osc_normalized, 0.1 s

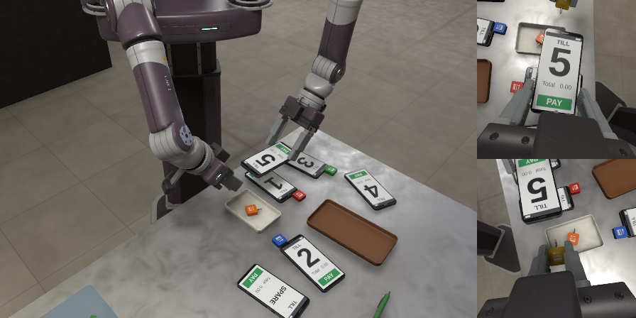R 506 88 953, -30 54 -79, 88 48 0, 25. L 405 228 955, 32 -51 -80, -85 -52 0, 67. Camera 1180 5 1592, -76 11 -65, 13 99 1

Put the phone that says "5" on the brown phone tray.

[-0.004, 0.006, 0.000, 0.000, 0.000, 0.000, 0.71, -0.003, 0.008, -0.003, 0.000, 0.000, 0.000, -0.18]
